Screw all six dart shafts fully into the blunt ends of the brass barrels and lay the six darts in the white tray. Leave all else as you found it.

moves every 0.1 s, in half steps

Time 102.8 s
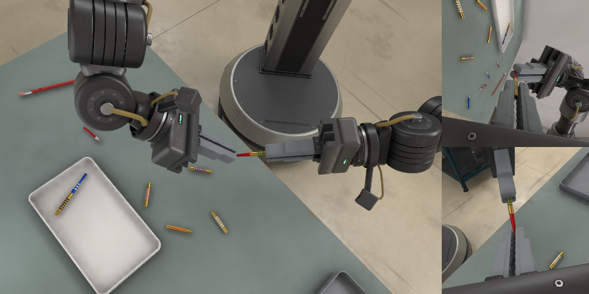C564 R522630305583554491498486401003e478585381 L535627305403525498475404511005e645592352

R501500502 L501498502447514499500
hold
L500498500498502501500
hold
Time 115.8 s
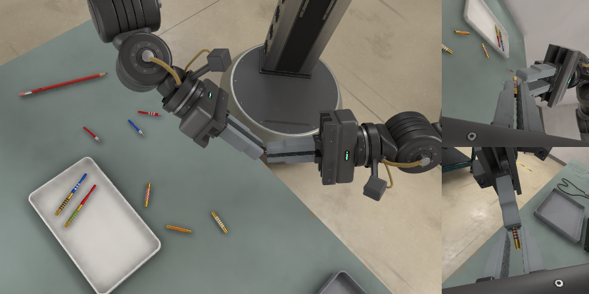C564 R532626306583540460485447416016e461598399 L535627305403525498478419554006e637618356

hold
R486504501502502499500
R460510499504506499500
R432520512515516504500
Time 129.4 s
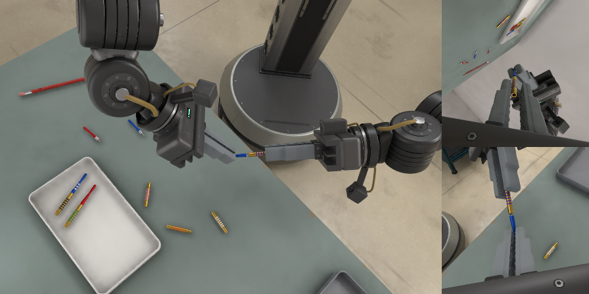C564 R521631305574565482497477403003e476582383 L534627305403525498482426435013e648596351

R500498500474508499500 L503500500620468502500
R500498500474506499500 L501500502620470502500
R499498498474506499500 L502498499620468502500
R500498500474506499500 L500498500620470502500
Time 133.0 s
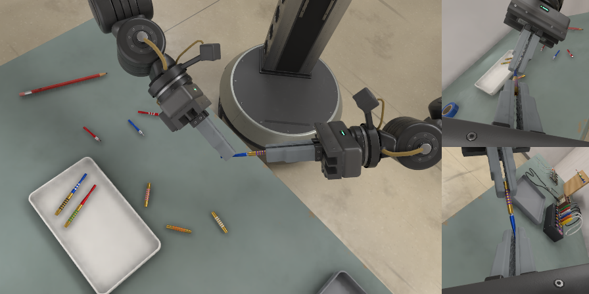C564 R521630304568535436482423439003e454603411 L535627305403525498516570570005e645616352

R502500499526494501500 L500498503379532497500
R502500499526496501500e511472475 L500500503380532498500
R502500499526496501500 L501500502380532498500
R502498499524494500500 L501500502380534498500
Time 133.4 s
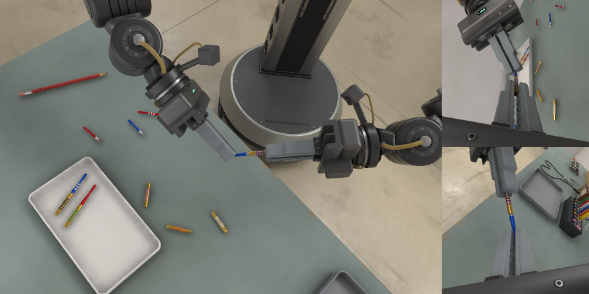C564 R521630305570546446485435426003e457598406 L535627305403525498525597494005e649611351

R502500499524494500500 L501500502380532498500
R502500499524494500500 L500500500380532498500
R502500499524496500500 L500500500380532498500
R502498499524494500500 L501498502380532498500
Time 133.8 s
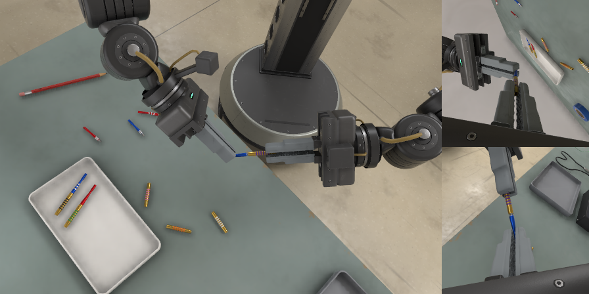C564 R521631305572554457488448415003e460594400 L535627305403525498517559421005e651606350

R502498499524494500500 L501500502380532498500
R502498499524494500500 L501500502380532498500
R502498499524494500500 L500502500380532498500
R500500500527494500500 L500502500380532498500
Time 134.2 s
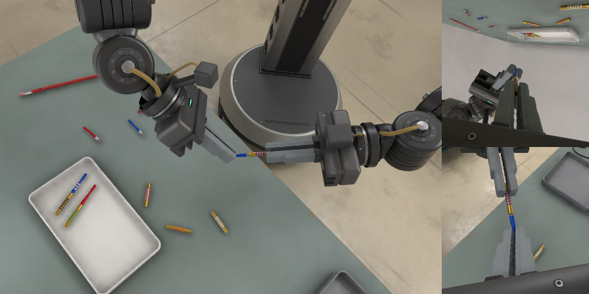C564 R521631305574561470493463407003e466589393 L535627305403525498498483401005e651601350

R500498500527494500500 L500500500380532498500
R503498500524494500500 L500500500380532498500
R501498502524494500500 L500500500380532498500
R501500502524492500500 L501500502380532498500
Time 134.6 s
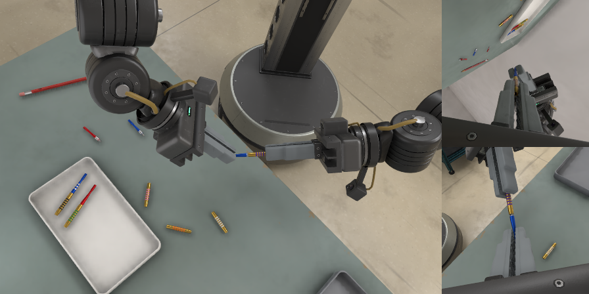C564 R521631305575565484496480402003e475583384 L534627305403525498480418447005e649596351

R501500502524492500500 L500500500380532498500
R503500500526494501500 L502500499380532498500e471480511
R503500500520496500500 L502500499403526499500
L500498500446514500500
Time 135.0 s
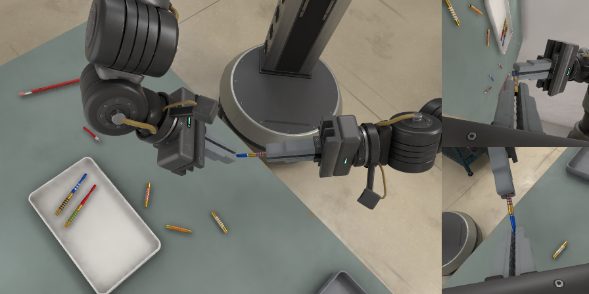C564 R522631305575566497500495400003e487578375 L535627305403525498475405517005e644592353

R500500503503498500500
hold
hold
hold
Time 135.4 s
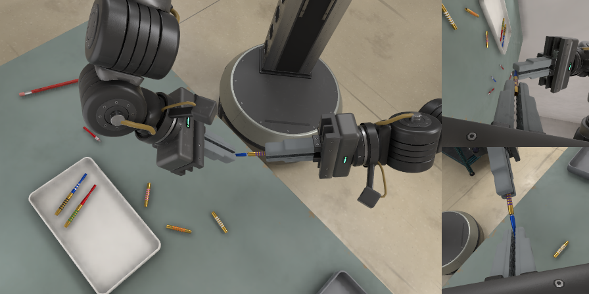C564 R521630305575566497500495400003e488578374 L535627305403525498475405520005e644592353

hold
L500500500500500500510
L500500500500500500508
hold
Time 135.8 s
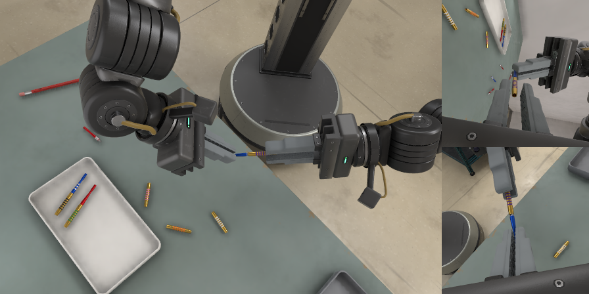C564 R522631305575566497501495400003e489578374 L535627305403525498475405520015e644592353

hold
R500500500496500501500 L500500500524494500500
R500500500487504499500e458510531 L500500500567482501500
R500500500479506498500 L500500500604472501500
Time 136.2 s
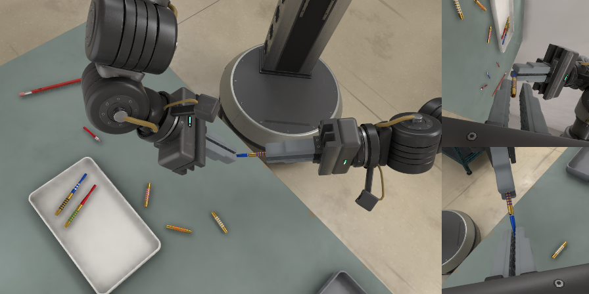C564 R522631305575566493500491400003e486578376 L535627305403525498475403492013e644593352

R500498500474508499500 L501498502620468502500
R499498498473506500500 L501498502620470502500
R499498498473506500500 L503498500620470502500
R500498500474506499500 L502500499622468501500
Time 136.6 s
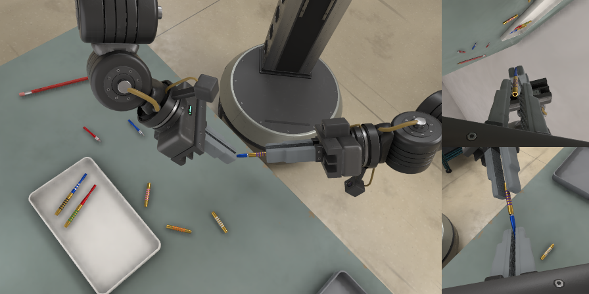C564 R522631305574564479496473404003e473584386 L535627305403525499486441421013e649596351

R500500500474508499500 L498498501620468502500
R500498500474508499500 L498500501620468502500
R500498500474506499500 L500500500620470502500
R500498500474506499500 L502500499620470502500
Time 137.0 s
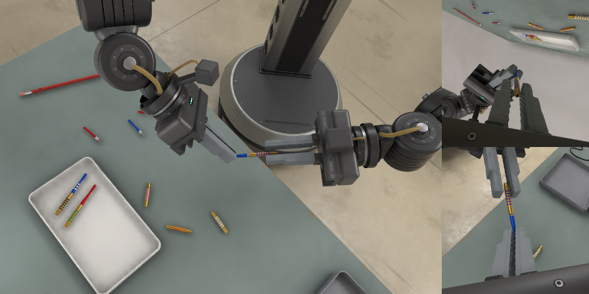C564 R522631304573559465491457410003e465590394 L534627305403525499506518402013e651602350

R500500500474506499500 L503500500620468502500
R500500500474508499500 L501500502619468500500
R501498502474506499500 L500498500619470500500
R501498502474506499500 L500500500622470501500
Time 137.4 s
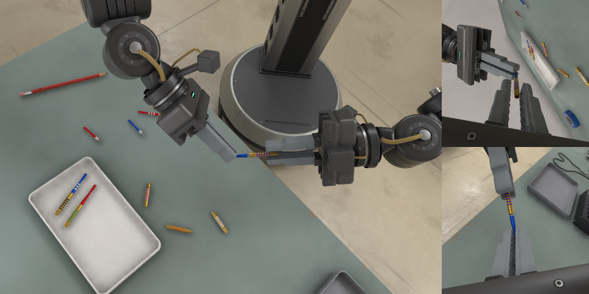C564 R522630304572551452487443419003e460595401 L535627305403525498522582447013e651607350

R500498500474506499500 L500498500622468501500
R499500498474508499500 L500500500622468501500
R500500500474508499500 L501498502620468502500
R500498500473506500500 L501500502620470502500
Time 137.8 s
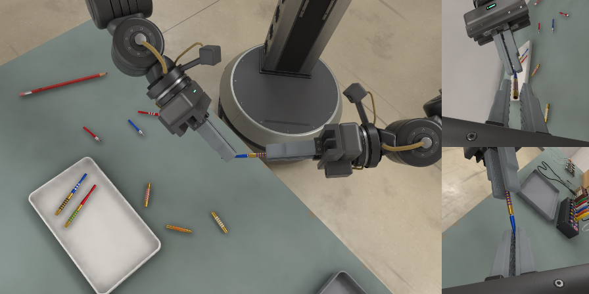C564 R522630304569542441483430431003e456600407 L535627305403525498523593528013e649612351

R500498500473506500500 L498500501620470502500
R500500500474506499500 L498500501622470501500
R498500501474506499500 L500500500622468501500
R500498500474506499500 L500498500620470502500
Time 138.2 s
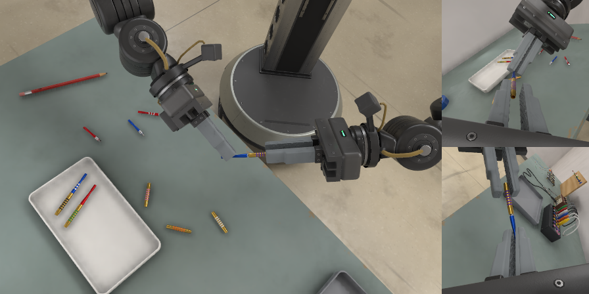C564 R521630304567530432481419445003e454604412 L535627305403525498509543590013e644616353

R500498500474508499500 L502500499622468501500
R501500502474508499500 L500498500622470501500
R500500500474506499500 L501500502622470501500
R500500500480504500500 L500500503596476502500
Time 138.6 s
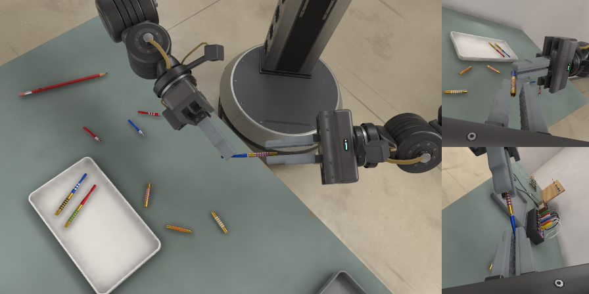C564 R521630304564518425478411460003e453608415 L535627305403525499489464593013e639617355

R500500500487502499500 L501500502553486501500
R501498502496502501500 L500500500
L500498500502500499500
L500500500500500500487
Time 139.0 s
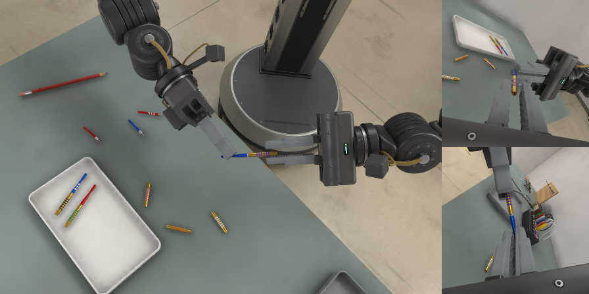C564 R521630304563516424478410463003e453609415 L535627305403525499486451586013e638618355

hold
hold
hold
R502500499504498499500 L501498502474506499500
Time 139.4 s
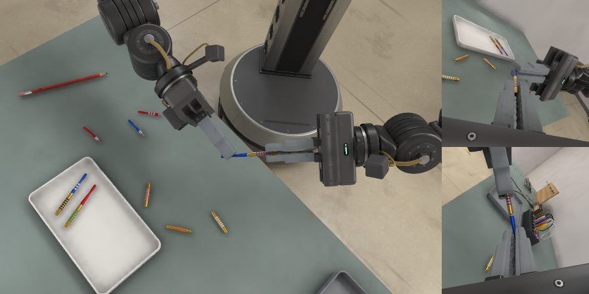C564 R521630304563516424478410463003e453609415 L535627305403525498486452586005e638618355

R502500499514496499500 L501498502432518498500
R502500499523494501500e503478488 L500498500396528499500
R502500499526494501500 L501498502381532500500
R502500499526494501500 L501498502380532498500
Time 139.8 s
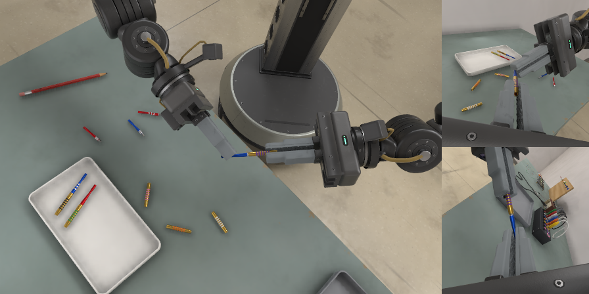C564 R522630304566526430480416450003e453606414 L535627305403525498502517599006e641617354

R502502499526496501500 L501498502379532497500
R500500500526496501500 L500498503380532498500
R500502500526494501500 L500500503380532498500e529480492
R500500500524494500500 L500500503378532499500
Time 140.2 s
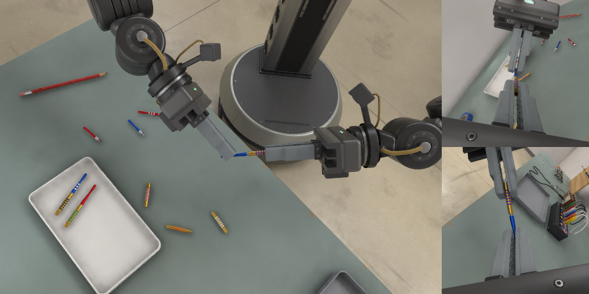C564 R521630305569538438483426435003e455602410 L534627305403525498520582554006e646615352

R502500499524494500500 L501500502379532497500
R502500499526496501500 L501498502379532497500
R502498499526494501500 L501498502379532497500
R502498499524494500500 L501500502380534498500
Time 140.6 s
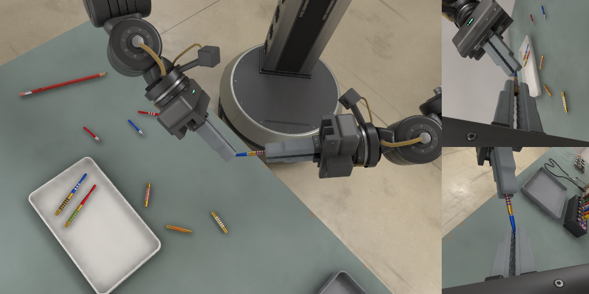C564 R522630305571548449486438423003e458598405 L534627305403525498525593473006e650610351

R502500499526494498500 L501500502380532498500
R502500499526496498500 L501500502378532499500
R502500499526494501500 L501500502378532499500
R502498499524494500500 L501500502379532497500
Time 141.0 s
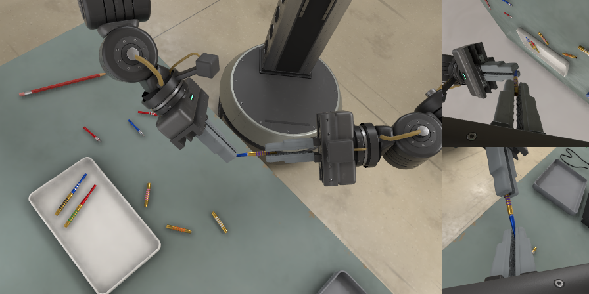C564 R522631305573556461490452413003e462594398 L535627305403525498513543411006e651605350

R502498499524494500500 L501500502379532497500
R500500500524494500500 L501500502379532497500
R500498500524494500500 L500500500380534498500
R500500500527494500500 L500500500380534498500
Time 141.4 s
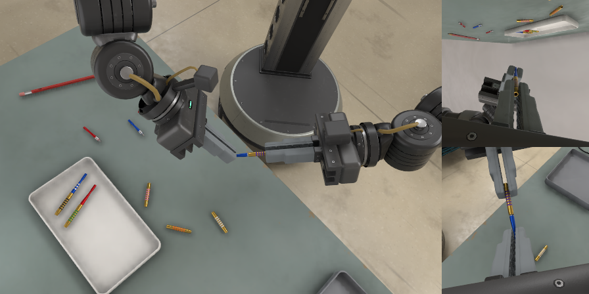C564 R522631305574562474494468406003e468588391 L534627305403525498492463407006e650599350

R500498500526494501500 L502500499380532498500
R501500502526494501500 L503500500381532500500
R501500502524494500500 L503500500380532498500
R501500502526494498500 L502500499380532498500
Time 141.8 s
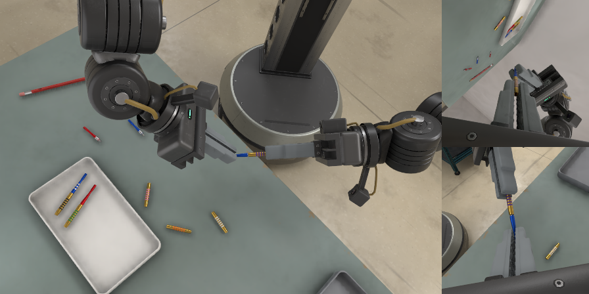C564 R522631305575565488498484401003e478582382 L535627305403525498477409465006e648595351

R500500500524492500500 L502498499380532498500
R501498502521494502500 L502498499403526499500
L502498499446514500500
R501500502
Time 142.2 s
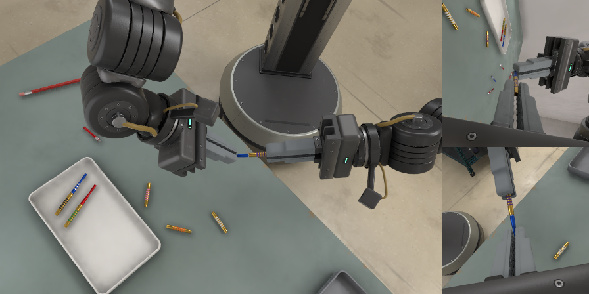C564 R522630305575566498501496400003e489578374 L535627305403525499475405520006e644592353

hold
hold
L500500500500500500510
L503498500500500500507
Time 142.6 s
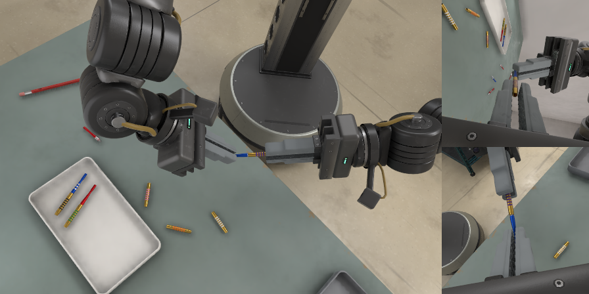C564 R522631305575566498501496400003e489578374 L535627305403525499475405520010e644593353

L501498502
hold
R500500500497500500500 L498500501507498500500
R500500500490502500500 L500500500544488500500
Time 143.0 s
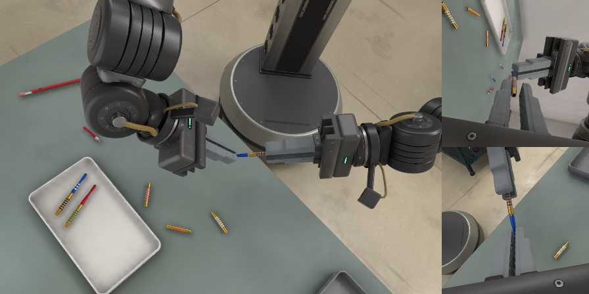C564 R522631305575566497501495400003e489578374 L535627305403525499475405516013e644592353

R500500500480506500500 L500500500587476501500
R498500501474508499500 L500500500613470502500
R498498501472508498500 L500500503620470502500
R499498498472506498500 L501498502620468502500
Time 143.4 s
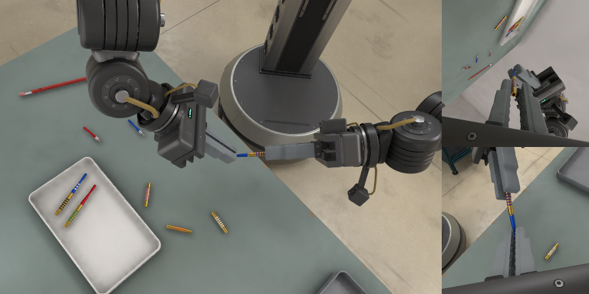C564 R522631305575564483496478402003e477583382 L534627305403525499480420443013e648595351

R500498497473508500500 L503500500620468502500
R502498499473508500500 L502498499620468502500
R500498500472508498500 L500500500620470502500
R498498501472506498500 L500498500620470502500e506520498
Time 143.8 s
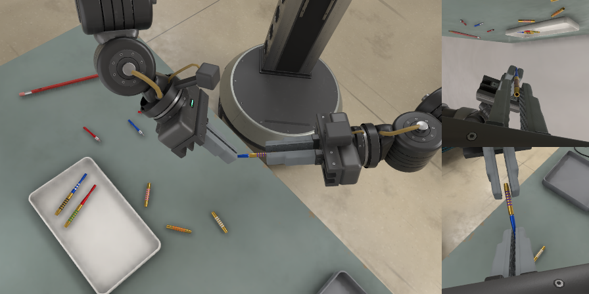C564 R522631304573560468492461408003e467590391 L535627305403525499498487401013e651600350

R498500501472506498500 L500500500622468501500
R501498502472506498500 L500500500622468501500
R500500500472508498500 L501500502622468501500
R500498500473508500500 L501500502620468502500
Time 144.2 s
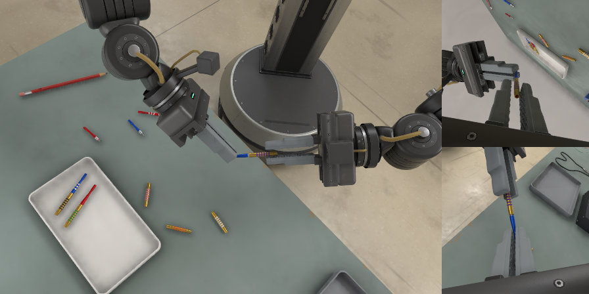C564 R522631304572552454487444418003e461596400 L535627305403525498517563424013e651605350

R500498500473508500500 L500498500620468502500
R501498502472508498500 L500498500620470502500
R501498502472506498500 L500500500622470501500
R500500500472506498500 L500500500622470501500
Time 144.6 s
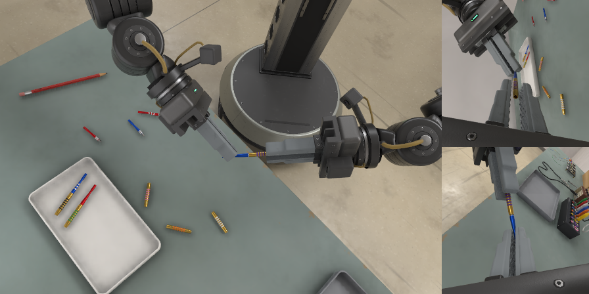C564 R522630305570543443484432429003e457601407 L535627305403525499525596487013e649610351

R499500498473506500500 L501500502619470500500
R500500500473508500500 L500500500620468502500
R500498500472508498500 L500498500619468500500
R500498500472508498500 L500500500622468501500
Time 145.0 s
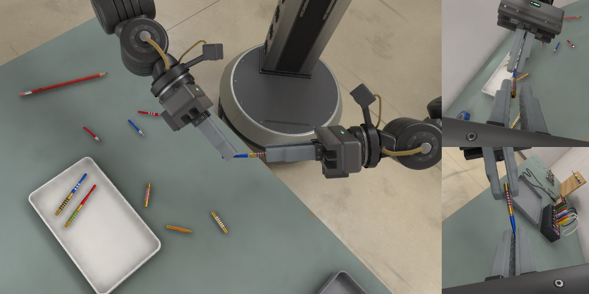C564 R522630304567530432480419445003e454605412 L535627305403525498516567572013e646615352

R500498500472508498500 L500498500620470502500
R500498500473508500500 L500500503620470502500
R500500500473506500500 L501498502613472502500
R500500500483504500500 L501500502574482500500
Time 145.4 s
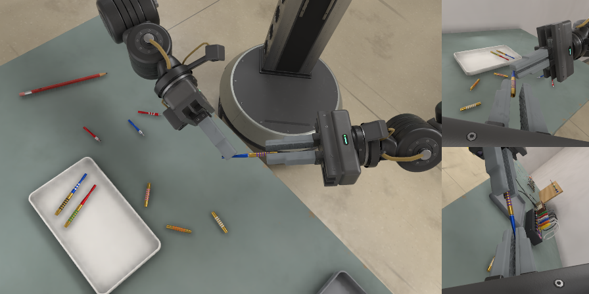C564 R522630304563517424478410462003e453609415 L535627305403525498497497600013e642617354

L500502500534492500500
hold
L501498502500500500487
hold
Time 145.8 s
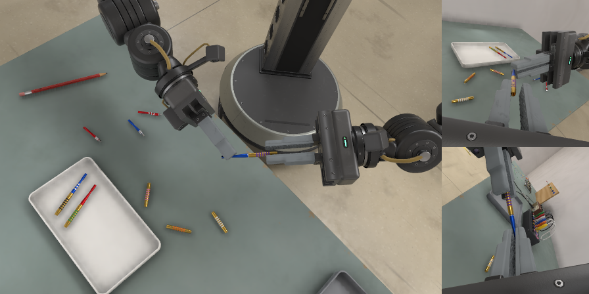C564 R522630304563516424478410463003e453610415 L535627305403525499496489599013e640617354

hold
hold
L500500500493502500500
R502500499510498500500 L501498502456512500500
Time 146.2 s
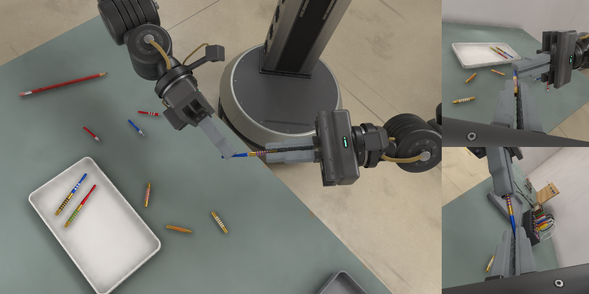C564 R521630304563516424478410462003e453610415 L535627305403525498496493600006e641617354

R502500499520496500500 L501498502413524499500
R502500499527494500500 L501498502384530497500
R502500499527494500500 L501498502378532499500
R500500500527492500500 L500500503378532499500
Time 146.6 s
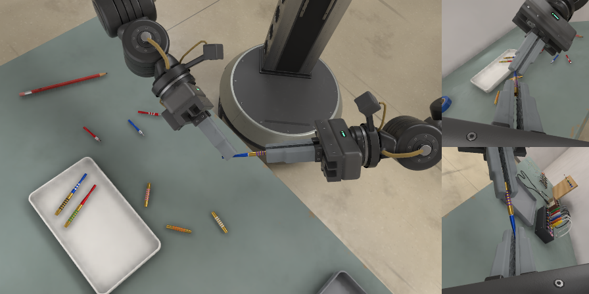C564 R522630304566529431480418447003e454607413 L535627305403524498514562577006e645616353

R500500500527494500500 L500498503377534498500
R502500499527494500500 L501500502379532497500
R502498499527494500500 L501498502379532497500
R502498499528494502500 L501500502378532499500
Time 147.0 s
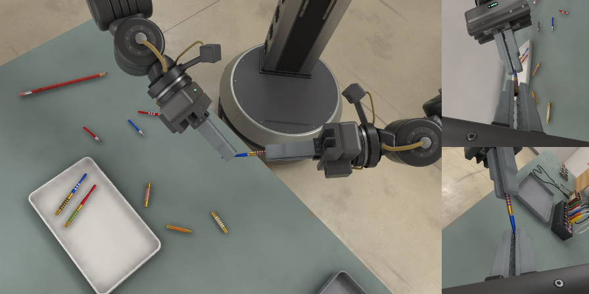C564 R522630304569539439483427434003e456603409 L535627305403525498524596515006e648612351

R502498499530494500500 L501500502380532498500
R503500500527494500500e519468469 L501500502380532498500
R502500499527494500500 L501500502379532497500e510466497
R500500500527494500500 L501500502377532498500
